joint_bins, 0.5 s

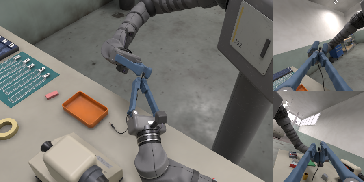R joints 48 52 -65 107 -14 59 -162, 443 -43 265, -10 94 34, 83 -10 54, 15. L joints 41 34 -51 97 -44 66 -134, 460 -26 238, -21 -94 26, -89 8 -44, 1. Camera 662 504 781, -24 -66 -71, -94 35 -1

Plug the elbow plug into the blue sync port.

123 126 134 127 124 130 129 0 128 128 128 128 128 128 128 0
